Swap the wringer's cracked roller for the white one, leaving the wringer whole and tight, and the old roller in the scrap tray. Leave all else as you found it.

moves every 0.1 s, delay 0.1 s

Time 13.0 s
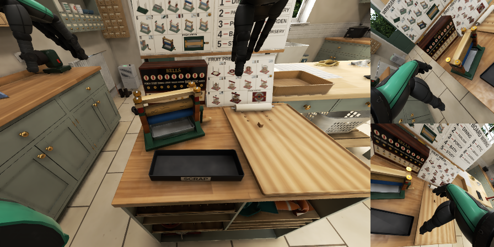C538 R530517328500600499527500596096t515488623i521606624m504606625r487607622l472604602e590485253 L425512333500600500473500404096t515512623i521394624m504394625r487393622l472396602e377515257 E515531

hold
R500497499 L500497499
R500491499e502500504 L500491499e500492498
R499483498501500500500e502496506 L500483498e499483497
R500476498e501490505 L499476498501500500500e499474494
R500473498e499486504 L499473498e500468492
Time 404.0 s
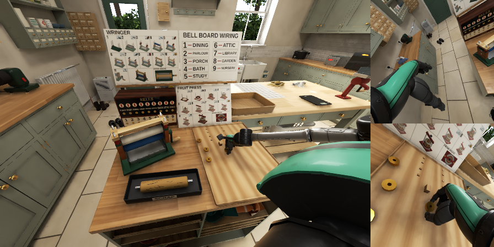C535 R565636376500600500509500600016t515525625i516567626m506544574r490540566l479539560e609539298 L377514277500600500549500413096t515512623i521394624m504394625r487393622l472396602e396496176 E471535

Rt500505500i500494500
Rt500503499i500496499l500500499
Rt500508498i501491497m500500498r500500498l500500498
Rt501514496i502486495m500500497r500500497l501500497
Rt501515496
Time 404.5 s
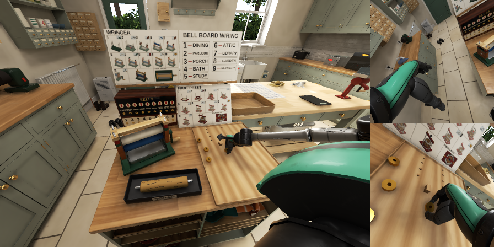C535 R565636376500600500509500600013t515526625i516564625m506544573r490540565l479539558e609539298 L377514277500600500549500413096t515512623i521394624m504394625r487393622l472396602e396496176 E471535

Rt501516496i502486496m500500497r500500497l501501497
Rm500500497r500500497
Rm500500497l500500498
Rm500500497r500500497l500500498
R500498500
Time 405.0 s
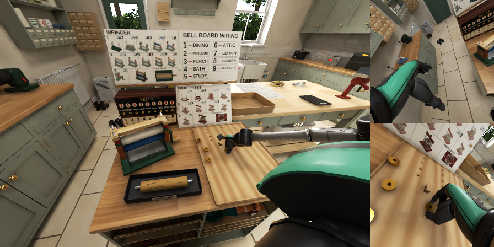C535 R565637376500600500509500600012t515527624i516564626m506544568r490540561l479540555e609539298 L377514277500600500549500413096t515512623i521394624m504394625r487393622l472396602e396496176 E471535

R499487500m500500497r500500497l500501498
R498473501
R491466503500498500500m500500497r500501498l500501498
R483467504500496500500
R471471508499494500500
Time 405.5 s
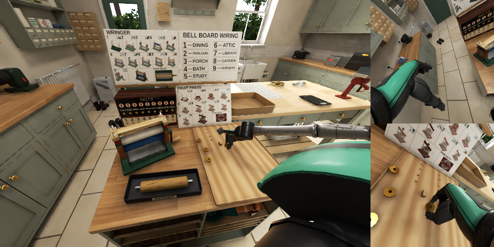C535 R561624377500600500506500600012t515527624i515564626m506544564r491541558l479541552e611536296 L377514277500600500549500413096t515512623i521394624m504394625r487393622l472396602e396496176 E471535

R463473512500493500500m500501498r499501499l500501499
R457473513500492500500
R455472514500491500500
R454472514500491500500t502515496r500501499
R454472513500491500500
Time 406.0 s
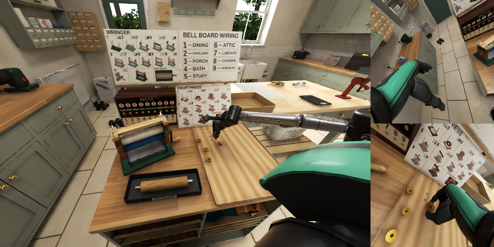C535 R540610384500600500492500600013t515527624i515564626m506545563r490542556l478542551e604541304 L377514277500600500549500413096t515512623i521394624m504394625r487393622l472396602e396496176 E471535

R454472513500491500500e478508523
R455472514500491500500e474504525
R454471514501491500500
R454472513501490500500
R454472513500491500500
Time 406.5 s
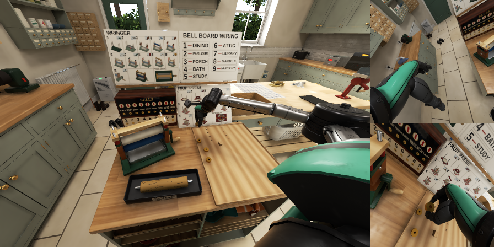C535 R515596391500600500475500597013t515527624i515564626m506545563r490542556l478542551e591544317 L377515277500600500549500413096t515512623i521394624m504394625r487393622l472396602e396496176 E471535

R455472514500491500500
R455472513501491500500
R454472512501491501500
R452474509501490501500
R451477504500489500500
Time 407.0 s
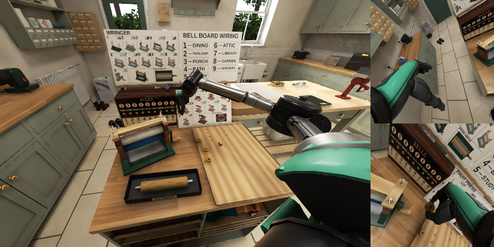C535 R491582397500600500459500591013t515527624i515564626m506545563r490542556l478542551e571544327 L377515277500600500549500413096t515512623i521394624m504394625r487393622l472396602e396496176 E471535

R450482496500490500500
R449486489501491500500
R450492481501491500500
R451496476501491501500
R452499473500491501500
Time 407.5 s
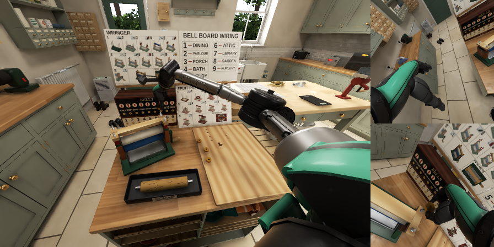C535 R467576392500600500444501583013t515527624i515564626m506545563r490542556l478542551e555542331 L377515277500600500549500413096t515512623i521394624m504394625r487393622l472396602e397496176 E471535

R452499472500491500500
R453499472500491500500
R453499472500491500500
R453500472500491501500
R454499473500492501500
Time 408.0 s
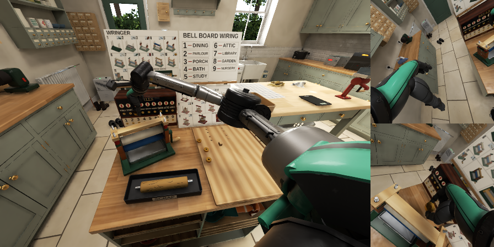C535 R439576376500600500430501572013t515527624i515564626m506545563r490542556l478542551e535541330 L377515277500600500549500413096t515512623i521394624m504394625r487393622l472396602e397496176 E471535

R461499477501493500500
R469499481501494500500
R479502487500496501500
R487504492500497501500
R494503496
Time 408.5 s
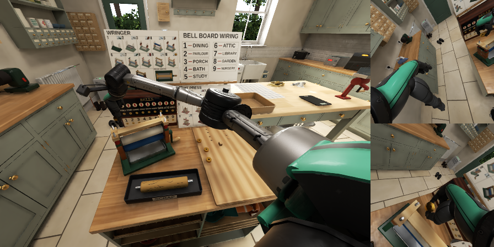C535 R424576367500600500424500565013t515527624i515564626m506545563r490542556l478542551e524540327 L377515277500600500549500413096t515512623i521394624m504394625r487393622l472396602e397496176 E471535

hold
hold
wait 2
R495500495
R490500490
R489501489
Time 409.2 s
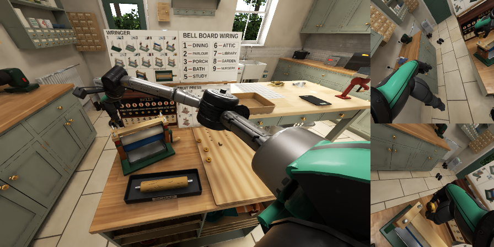C535 R421577365500600500423500564013t515527624i515564626m506545563r490542556l478542551e521540326 L377515277500600500549500413096t515512623i521394624m504394625r487393622l472396602e396496176 E471535

R492503492
R497505496
R500506498
R501504500
hold
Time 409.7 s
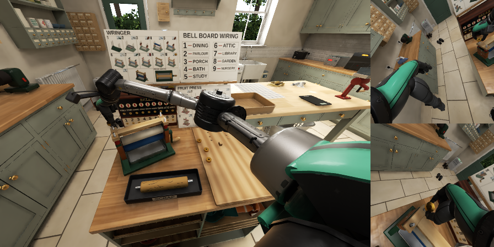C535 R419579363500600500423500564013t515527624i515564626m506545563r490542556l478542551e520541326 L377515277500600500549500413096t515512623i521394624m504394625r487393622l472396602e396496176 E471535

hold
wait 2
R500501500
R500502500
R500504499
R500505499
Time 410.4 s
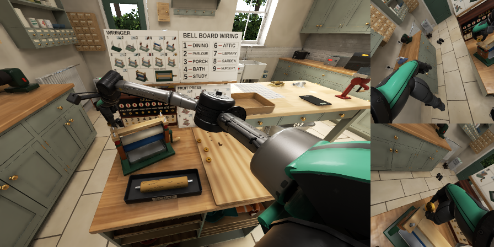C535 R419580363500600500423500564013t515527624i515564626m506545563r490542556l478542551e520542326 L377515277500600500549500413096t515512623i521394624m504394625r487393622l472396602e396496176 E471535

R500506500
R500506500
R500505500
R500505500
R500505500
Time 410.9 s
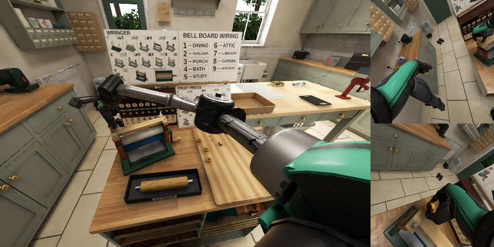C535 R419583363500600500423500564013t515527624i515564626m506545563r490542556l478542551e520543326 L377515277500600500549500413096t515512623i521394624m504394625r487393622l472396602e396496176 E471535

R500505499
hold
R500500500
hold
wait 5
R500500500500503500500
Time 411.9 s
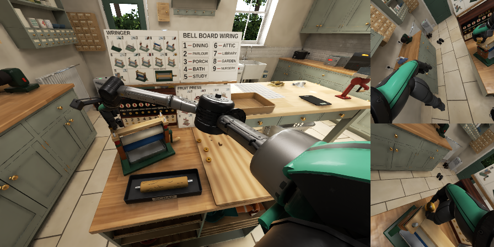C535 R419584363500600500423500564013t515527624i515564626m506545563r490542556l478542551e520543326 L377515277500600500549500413096t515512623i521394624m504394625r487393622l472396602e396496176 E471535

R500501500499518500500
R500501499499534499500
R500501499500542499500
R499501500500544500500
R499501500500544500500
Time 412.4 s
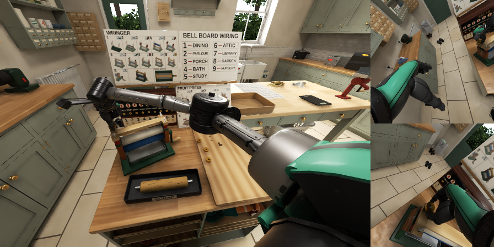C535 R419584363500600499462500592013t514527624i516564626m506545563r490542556l478542551e511541322 L377515277500600500549500413096t515512623i521394624m504394625r487393622l472396602e396496176 E471535

R500502499500541499500
R500501499500527499500e471491479
hold
R500501500
hold
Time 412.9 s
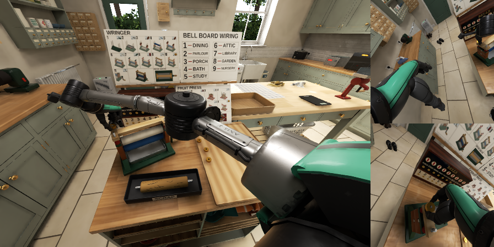C535 R420584363500600500509500600013t513527624i516564626m506545563r490542556l478542551e500537314 L377515277500600500549500413096t515512623i521394624m504394625r487393622l472396602e397496176 E471535

Rt503511498i501489497
Rt501504499i501496499
R499501500t499500500i500501500
Rt499499500i500501500
Rt500498500i500502500
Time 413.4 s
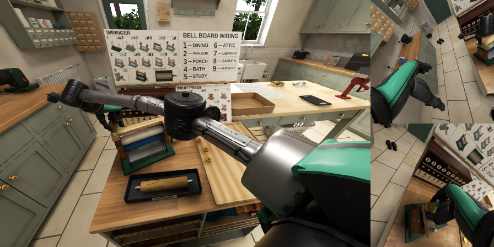C535 R419584363500600500509500600014t513526624i516565626m506545563r490542556l478542551e500537314 L377515277500600500549500413096t515512623i521394624m504394625r487393622l472396602e396496176 E471535

Rt500498500i500502500
Rt501494500i500507500m500499502r500499501l500499501
Rt501490500i500511500m500499506r500497503l500500503
Ri500511500m500498507r500498506l500499504
Rt501494500m500499507l501497504
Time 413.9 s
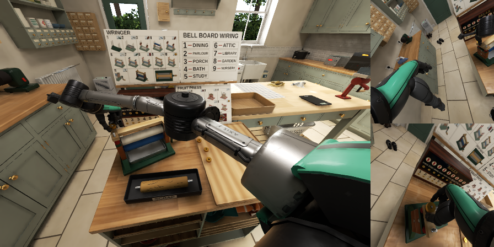C535 R419584363500600500508500600026t514518624i515575626m506544566r490540558l478542553e500537314 L377515277500600500549500413096t515512623i521394624m504394625r487393622l472396602e397496176 E471535

Rm500500506l501498505
Rt501499500r500500502l500500503
Rr500500502l500500503
Rm500500501r500500502
Rr500500502
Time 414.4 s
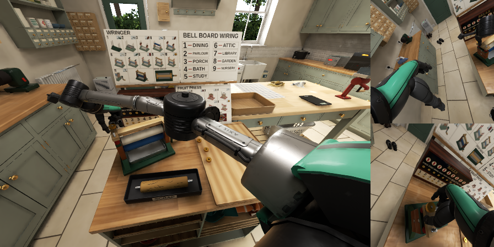C535 R419584363500600500508500600032t515514624i515580626m506543574r490540564l478539559e500537314 L377515277500600500549500413096t515512623i521394624m504394625r487393622l472396602e397496176 E471535

R501498500r500500502
R501498498
R500498491
R501499483
R507500483
R513500485
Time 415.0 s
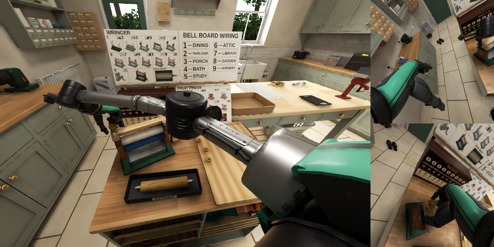C535 R420584358500600500509500600034t515514624i515583626m506543574r490540566l478539559e503538316 L377515277500600500549500413096t515512623i521394624m504394625r487393622l472396602e397496176 E471535

R510500484i499494499
R502499481i500492499
R490499482i500492499
R482500487i501494500
R476500497e477492482
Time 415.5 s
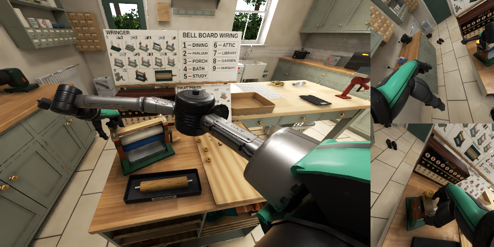C535 R421584351500600500509500600032t515514624i513578625m506543574r490540566l478539559e503538316 L377514277500600500549500413096t515512623i521394624m504394625r487393622l472396602e396496176 E471535

R476501509i502500501e474491478
R486500517i501502501
R499500518i500504500
R512499514
R520499508i499503500
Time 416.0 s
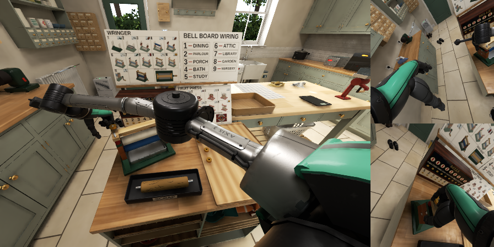C535 R415584355500600499509501600031t515514624i516576626m506543574r490540566l478539559e496536310 L377515277500600500549500413096t515512623i521394624m504394625r487393622l472396602e397496176 E471535

R524499501i498504500
R524499495i498500500
R514499486i498493500
R503499481i499491500
R491499481i499493500
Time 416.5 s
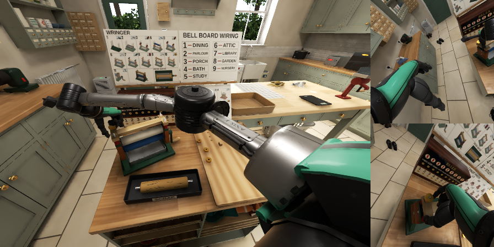C535 R423584354500600500508500600034t515514624i514584625m506543574r490540566l478539559e506536318 L377515277500600500549500413096t515512623i521394624m504394625r487393622l472396602e396496176 E471535

R481500486i500493500
R477501498i501497500
R478501510i501500500
R487500517i501503500
R499500518i501504500
